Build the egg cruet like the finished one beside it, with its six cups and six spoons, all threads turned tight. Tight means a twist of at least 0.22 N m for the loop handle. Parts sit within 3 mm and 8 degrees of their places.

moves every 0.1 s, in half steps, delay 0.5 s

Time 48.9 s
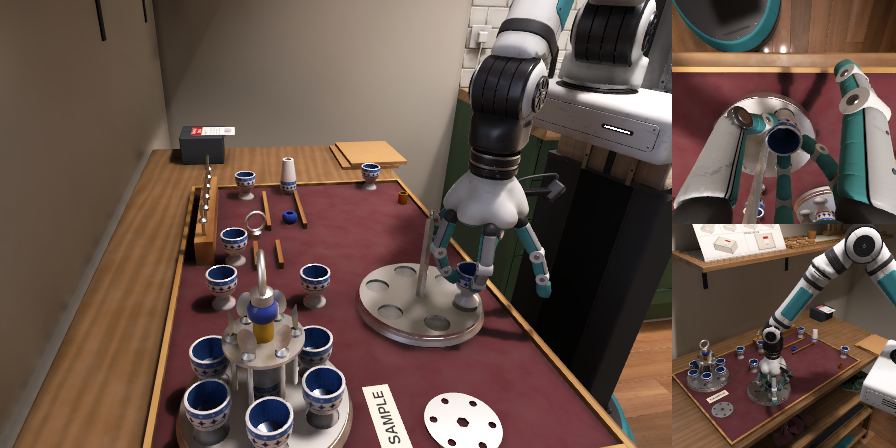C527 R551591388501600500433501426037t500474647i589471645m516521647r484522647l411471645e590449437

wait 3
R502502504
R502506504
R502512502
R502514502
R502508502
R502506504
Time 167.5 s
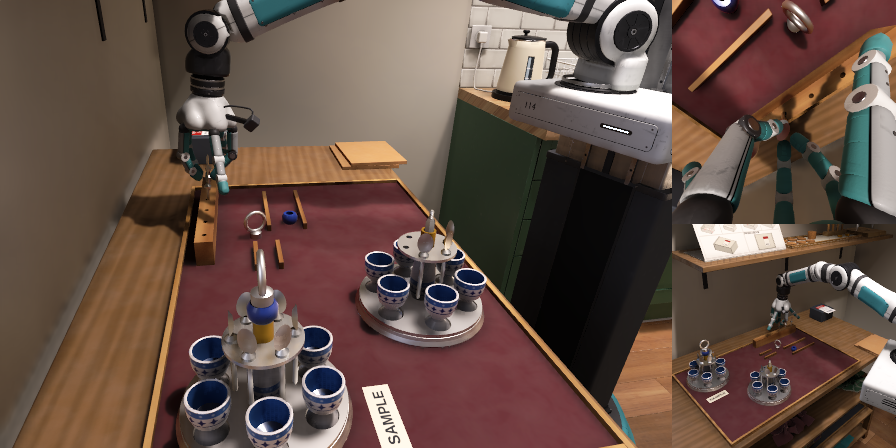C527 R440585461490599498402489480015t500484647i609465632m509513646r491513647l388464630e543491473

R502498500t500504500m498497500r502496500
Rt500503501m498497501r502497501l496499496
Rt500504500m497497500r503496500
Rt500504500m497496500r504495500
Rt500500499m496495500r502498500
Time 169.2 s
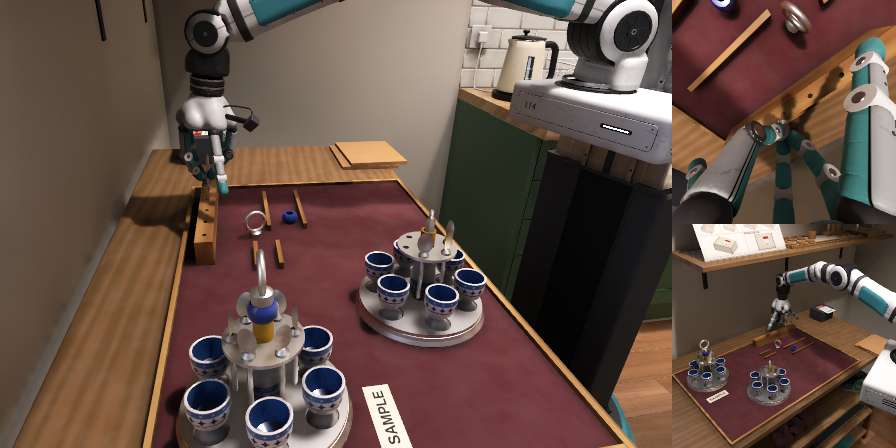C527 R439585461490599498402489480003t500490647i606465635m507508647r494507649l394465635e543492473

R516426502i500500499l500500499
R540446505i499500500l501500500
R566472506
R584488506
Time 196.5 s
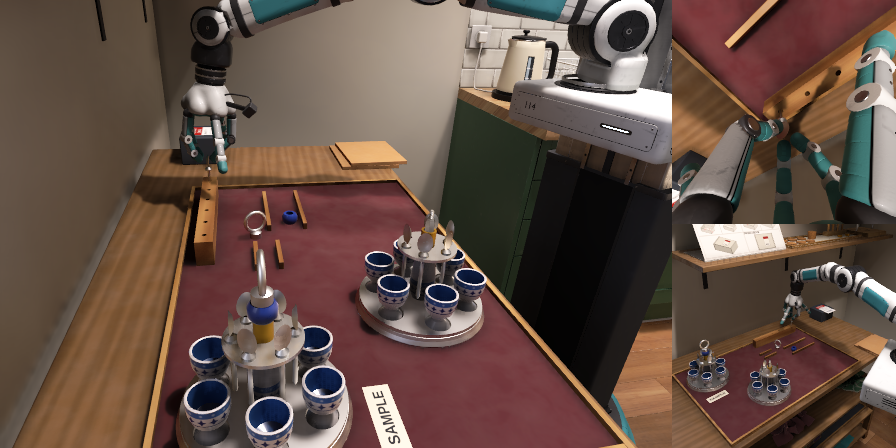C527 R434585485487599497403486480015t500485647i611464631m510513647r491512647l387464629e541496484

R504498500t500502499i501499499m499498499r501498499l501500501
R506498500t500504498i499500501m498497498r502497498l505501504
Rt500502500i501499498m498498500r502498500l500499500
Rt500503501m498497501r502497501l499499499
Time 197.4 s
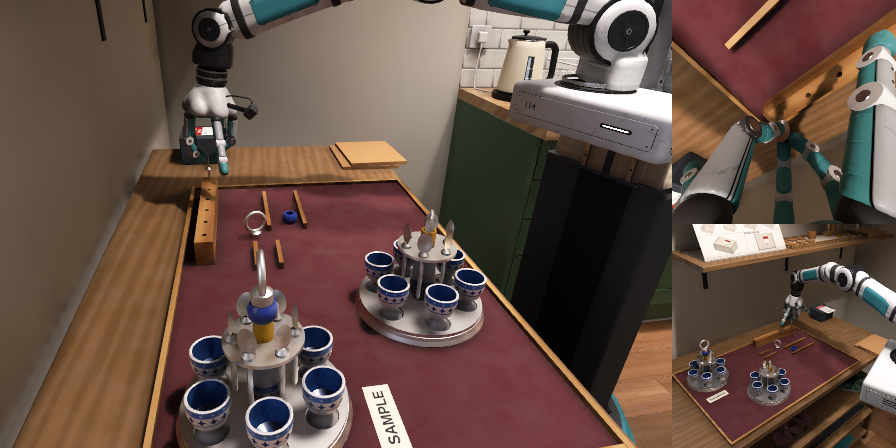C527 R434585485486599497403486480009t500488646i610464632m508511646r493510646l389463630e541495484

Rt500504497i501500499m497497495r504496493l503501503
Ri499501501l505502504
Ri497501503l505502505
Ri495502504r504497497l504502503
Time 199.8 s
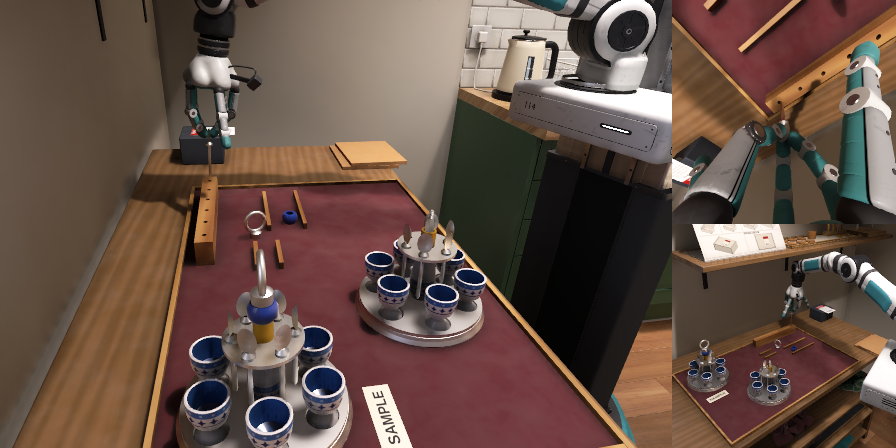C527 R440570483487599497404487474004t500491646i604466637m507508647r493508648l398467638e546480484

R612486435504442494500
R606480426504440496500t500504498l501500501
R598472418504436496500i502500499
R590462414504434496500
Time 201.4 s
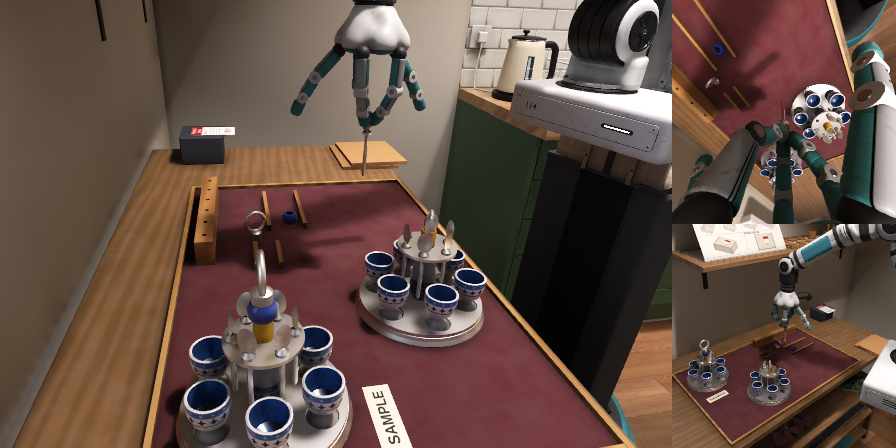C527 R516543418501600496540496409004t500491646i603466637m507508647r493508648l400468639e595435465

R508538492498490498500t500503498i501500500
R502534502
R502528504i501500499l499499499
R502524502
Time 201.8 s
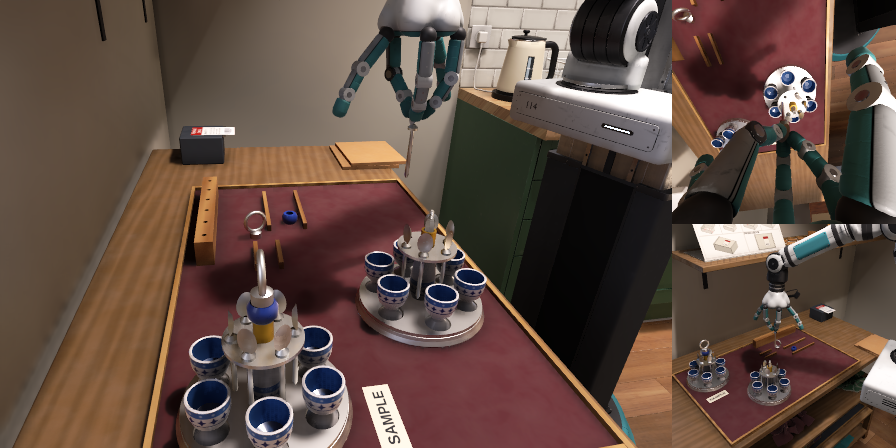C527 R529539401504600495566494425004t500491646i599467639m507508647r493508648l400468639e599434461

R502522502
R500520502
R500516504
R500514504
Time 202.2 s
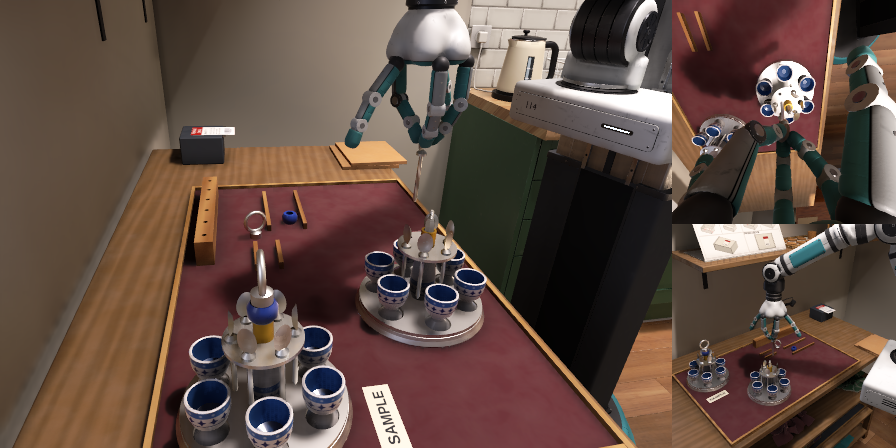C527 R530547399506600495569493428004t500491646i600467639m507508647r493508648l400468639e597436458

R500508504
R502502502
hold
hold
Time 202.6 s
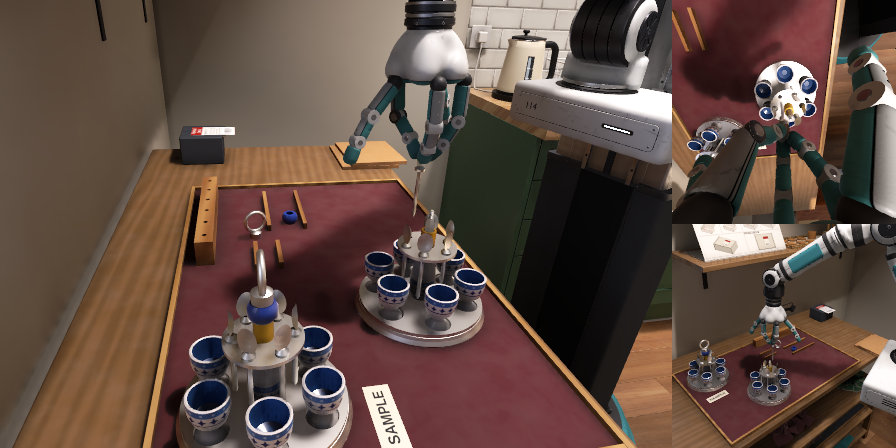C527 R530552399506600495569492428004t500491646i601467638m507508647r493508648l399467638e595437457

hold
R500498504
hold
R498500506
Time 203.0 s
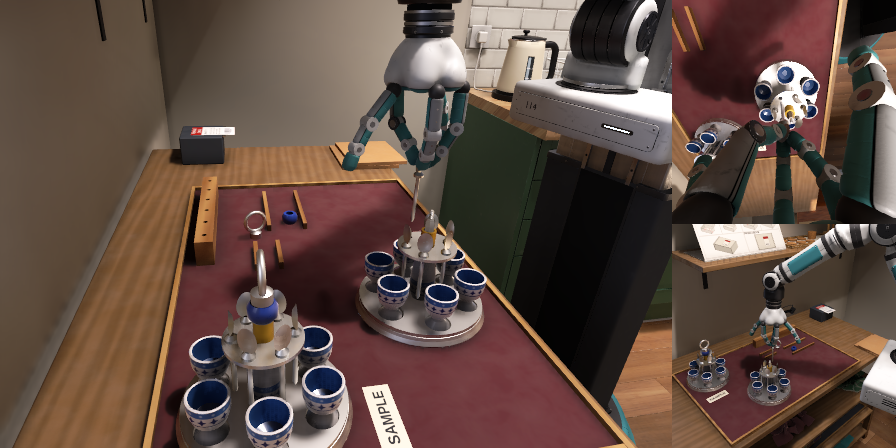C527 R530553399506600495569492428004t500491646i601467638m507508647r493508648l399467638e594437456

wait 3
R502502504
R502506504
R502508504
R500508502
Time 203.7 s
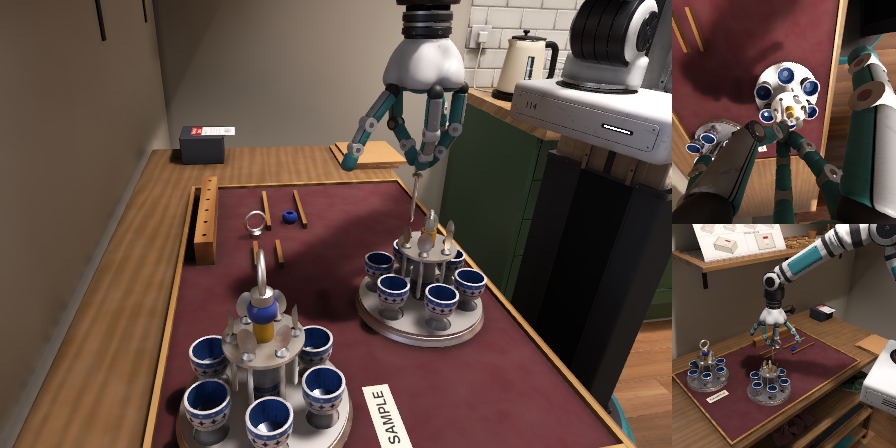C527 R529553399506600495569492428004t500491646i601467638m507508647r493508648l399467638e594438456

R500504502
hold
hold
hold
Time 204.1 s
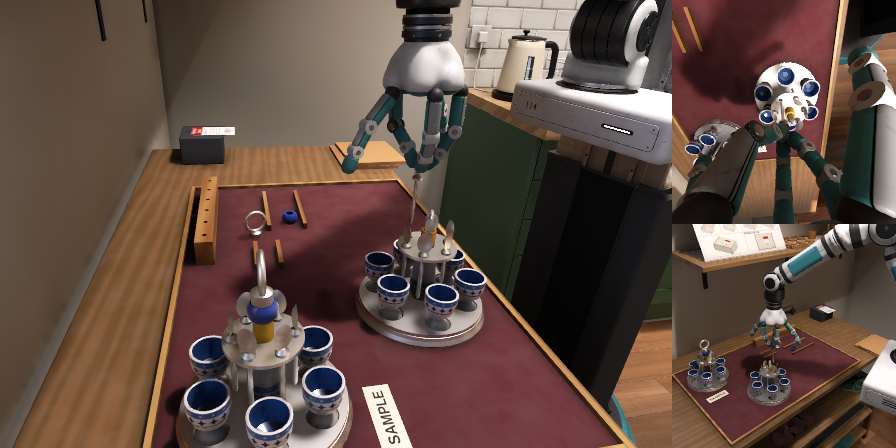C527 R529555400506600495569492428004t500491646i601467638m507508647r493508648l399467638e594438456

hold
R500492502
R502484504
R502480504
R502480504
R500480502
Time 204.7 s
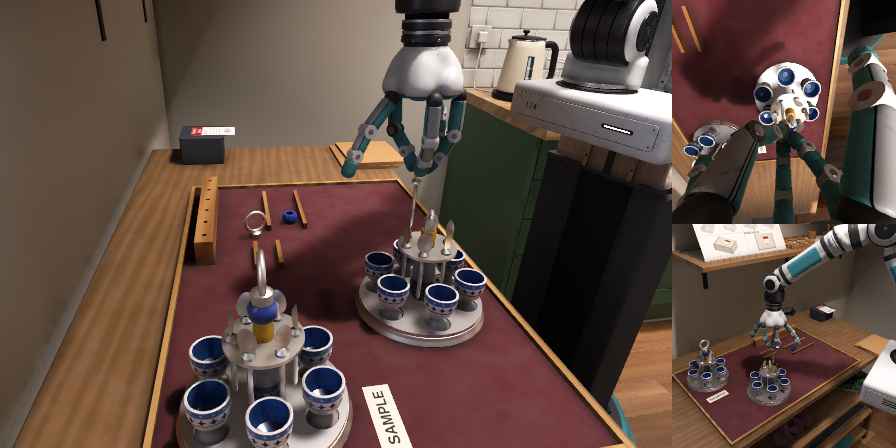C527 R529556399506600495569492428004t500491646i601467638m507508647r493508648l399467638e593438456

R500482502
R502488502
hold
hold
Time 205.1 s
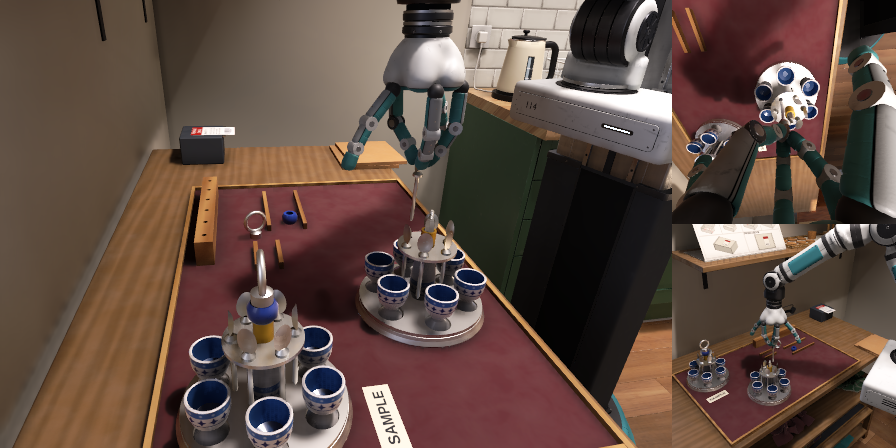C527 R529552400506600495569492428004t500491646i601467638m507508647r493508648l399467638e595437457

R500498504
hold
hold
R502510498
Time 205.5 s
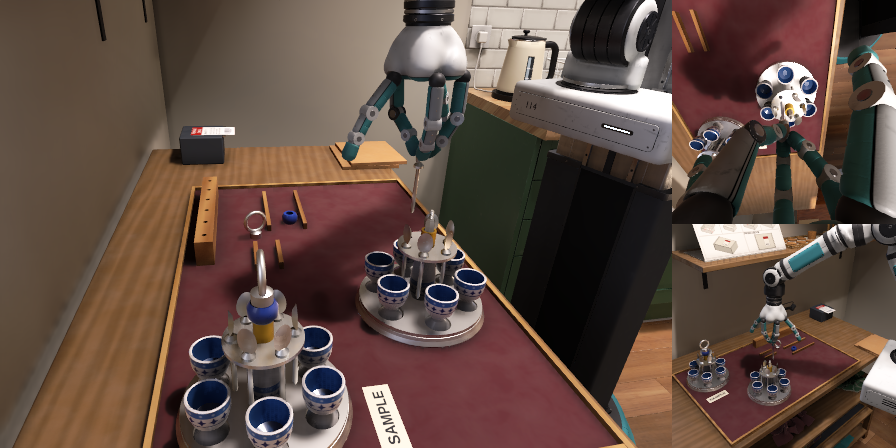C527 R529550399506600495569492428004t500491646i601467638m507508647r493508648l399467638e596437458

R502522494
R500528496
R500528502
R502524504
R500518504
R500516504
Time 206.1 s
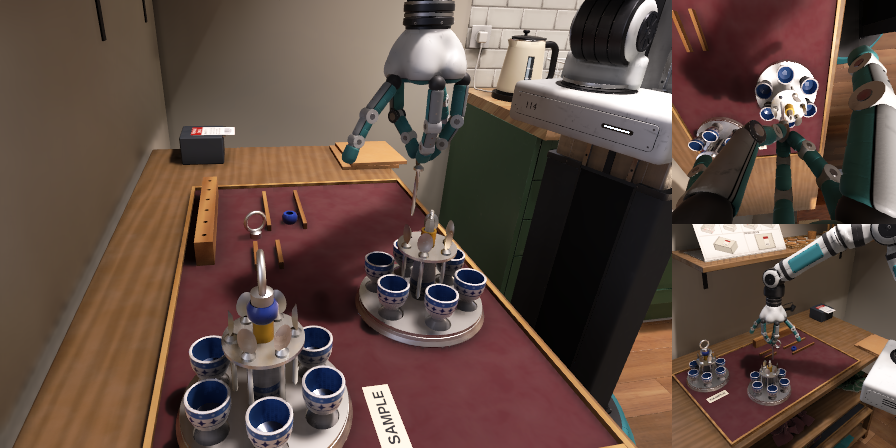C527 R529553399506600495569492428004t500491646i601467638m507508647r493508648l399467638e594438456

R502514504500500502500
hold
R500500502
R500498502
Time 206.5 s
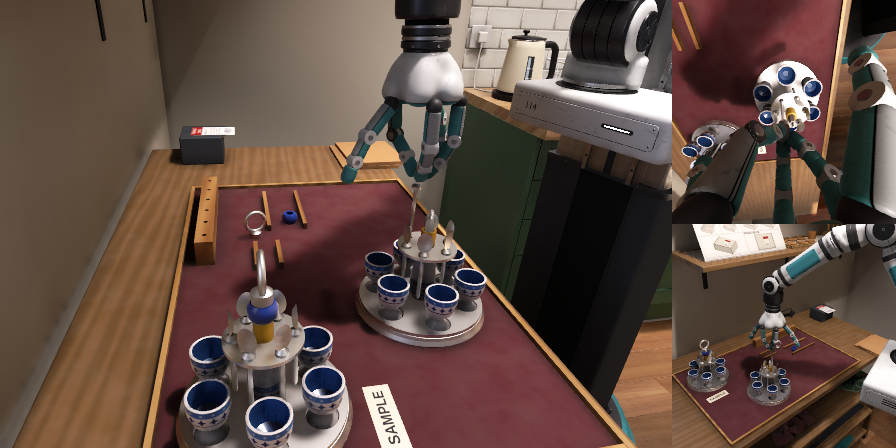C527 R529558398506600495569492428004t500491646i601467638m507508647r493508648l399467638e592439455

hold
hold
hold
hold
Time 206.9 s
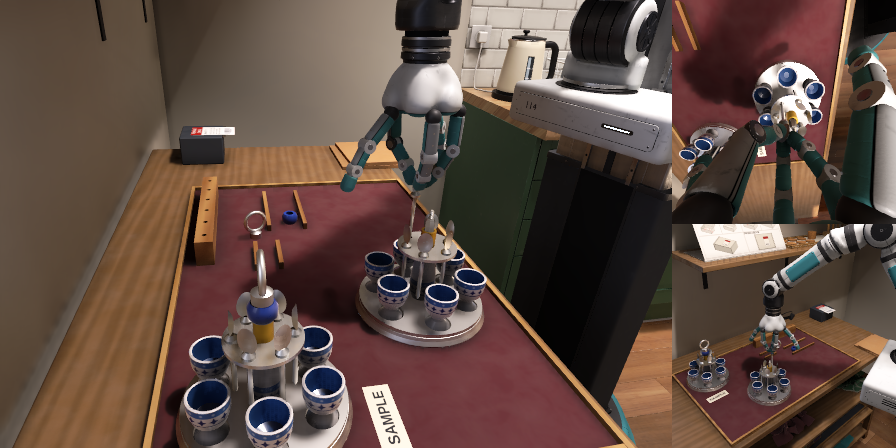C527 R529560399505600495569493428004t500491646i601467638m507508647r493508648l399467638e592440454

R502496502
hold
R502498502
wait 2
R498514506496506498500
R496532508494512494500
R494544510492516492500
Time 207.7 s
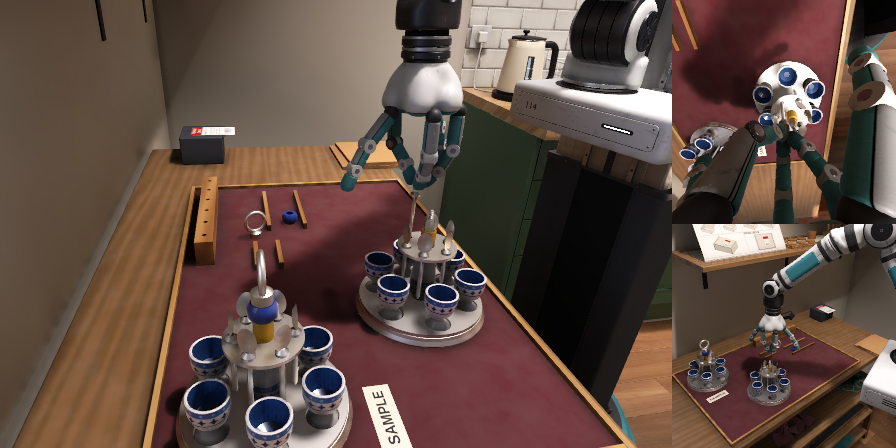C527 R529560398505600495569493428004t500491646i601467638m507508647r493508648l399467638e592439454

R496546508490518494500
R500544506494512496500
R502540502
R502530500
R502518502
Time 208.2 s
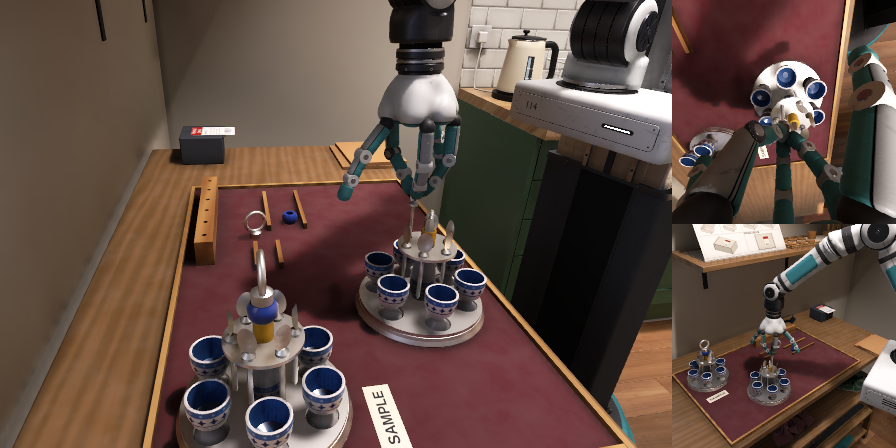C527 R528567399508599491563488423004t500491646i601467638m507508647r493508648l399467638e588442453

R502508504
hold
R502498502
hold
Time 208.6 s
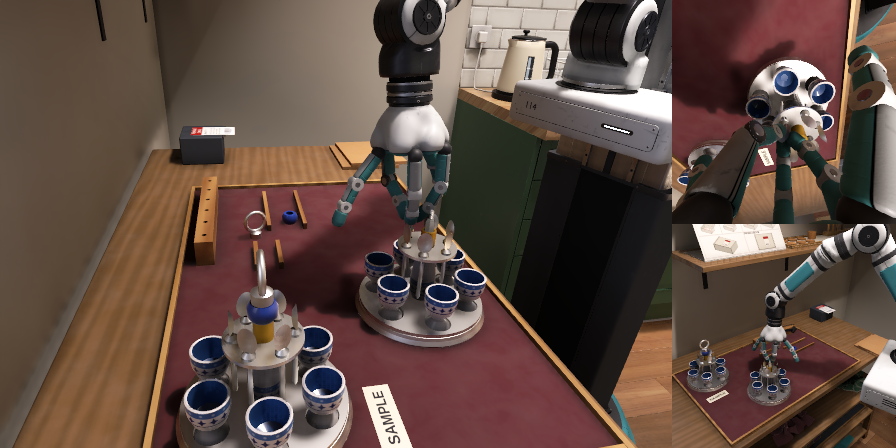C527 R528576399510599488558485420004t500491646i601467638m507508647r493508648l399467638e584445451

Rt500502499m498498499r503498499
Rt500501500m499499500r501499500
R500500504t500499500m500500499r500500499
Rm500500499r500501500
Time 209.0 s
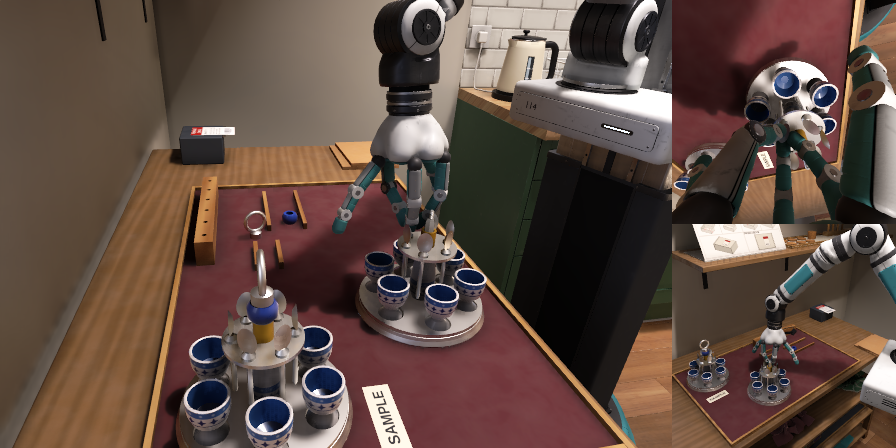C527 R528577399509599488558485420004t500491646i601467638m507508647r493508648l399467638e583446451

Rt500499500m501501500r499501500
R502498502t500499500m501501500r499501500
R502494502
R502476502t500495500i502499499m502504500r497504500l498499499
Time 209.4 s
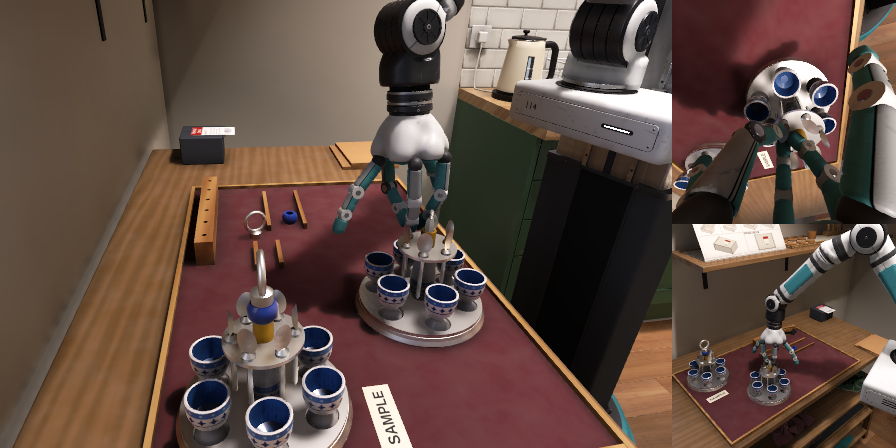C527 R528577399509599488558485420005t500491647i601467638m507508647r493508648l399467638e583446451

R500458504t500492500i507498495m504507500r496507499l493498495
R496446514500504500500t500489500i508497494m506509500r495509499l492498494
R485446528500508500500t500489500i508498494m506509500r494509499l492498494
R469474553500512500500t500490500i506498495m506508500r494508500l494498495
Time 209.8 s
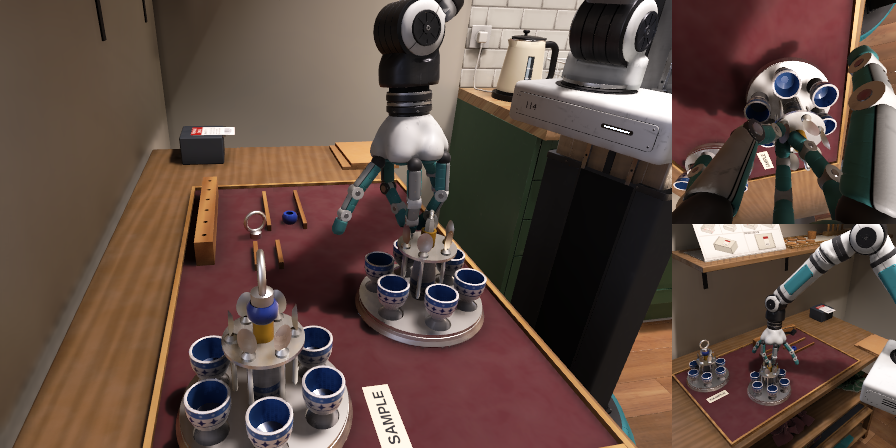C527 R528577399509599488558485420007t500489646i601467638m508509647r492509648l399467638e583445451

R450506577502516500500t500494500m503505500
R436524591504522502500r498503500
R430524594504526502500i501500499
R428518596504526502500
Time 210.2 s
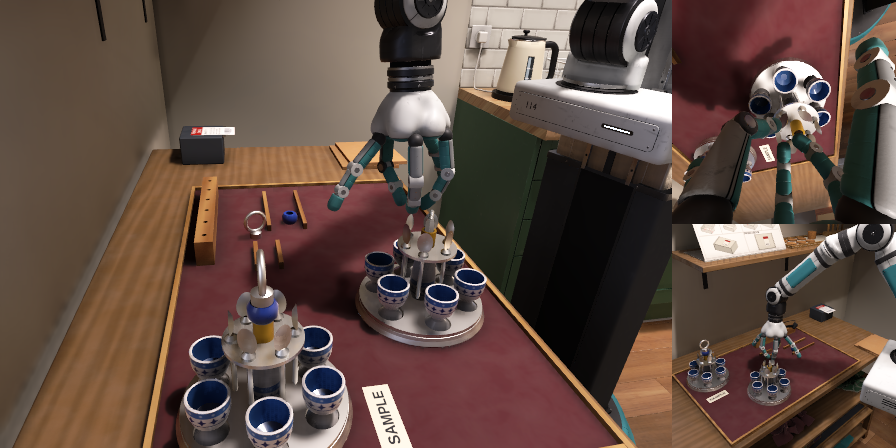C527 R527567402509599488556485419028t500478646i609465633m513518646r487517646l391465632e587441455

R424512594504528502500
R424510594504528502500
R422508594502528504500
R424514594502528504500
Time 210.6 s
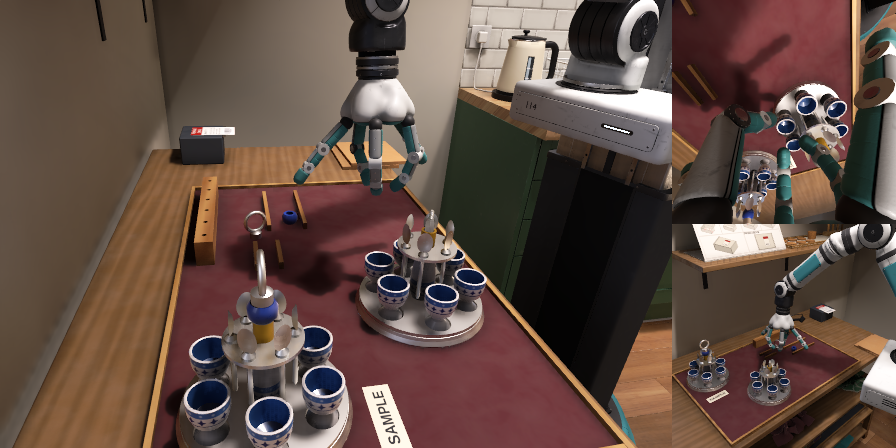C527 R513570420507599488543487410040t500472646i612464630m516522646r483522646l388463629e581443461

R428524592504528502500
R438548581502524502500
R452570567502522504500
R471584543502518504500
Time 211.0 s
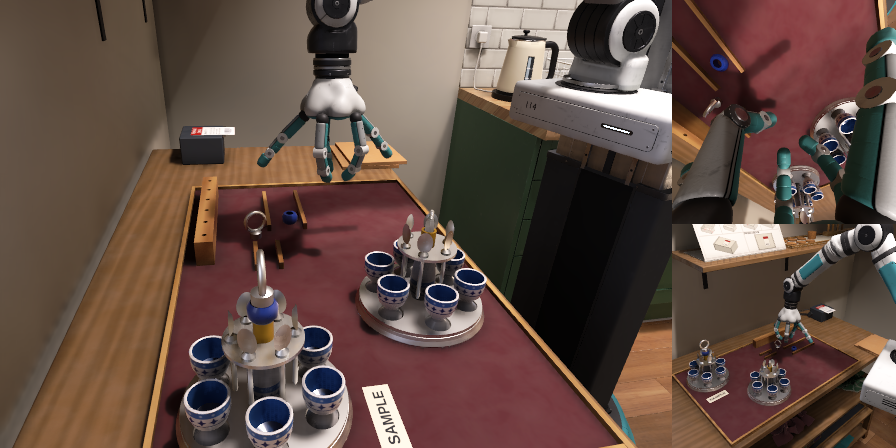C527 R496573440503599489523489403040t500472646i612464629m516522646r483522646l388463629e572448468

R487586522502514502500
R498568506502508502500
R502542500
R502518500
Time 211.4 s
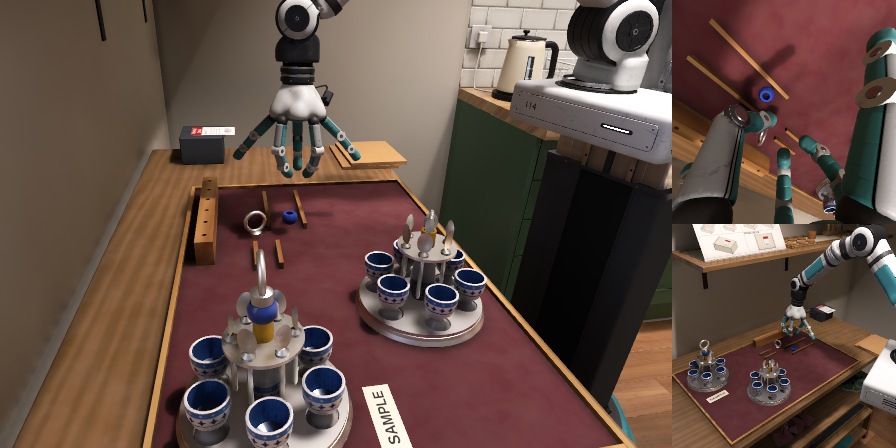C527 R482583458500600490504490401040t500472646i612464629m516522646r483522646l388463629e561457474

hold
R502498500
hold
hold
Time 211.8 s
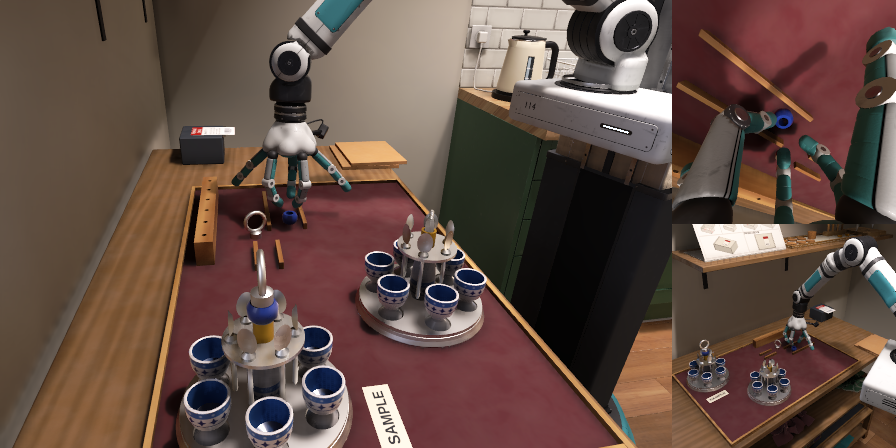C527 R480597461499600491497491400040t500472646i612464629m516522646r483522646l388463629e555465475

hold
R502498500
R502498498
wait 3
R502510502
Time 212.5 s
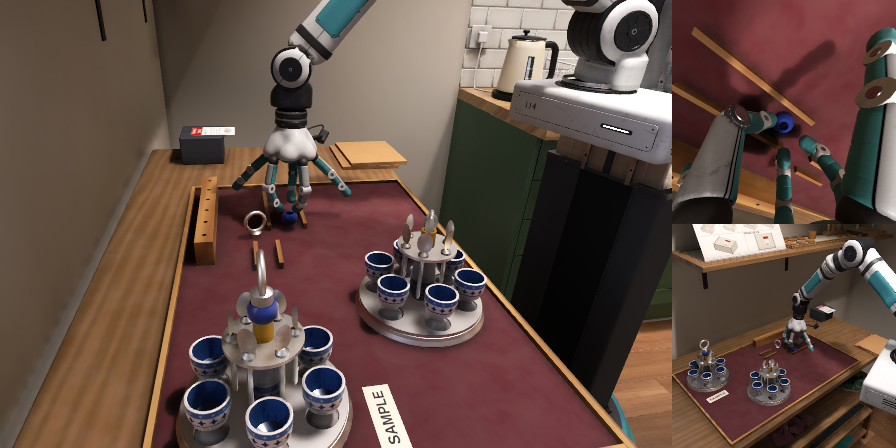C527 R480599461498600491498491400040t500472646i612464629m516522646r483522646l388463629e554466474

R502522502
R502526502500502500500
R502524502t500501500m499499500r501499500
R502516500t500504500m498496500r503496500
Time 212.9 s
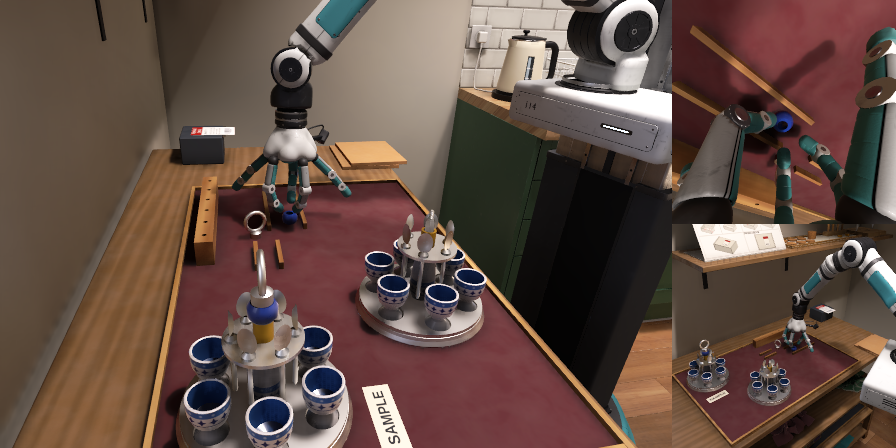C527 R480599460498600491498491400040t500472646i612464629m516522646r483522646l388463629e554466474

R502506500t500504500
Rt500504500m497496500r503496500
Rt500504500m497496500r503496500
Rt500504500m497496500r503496500
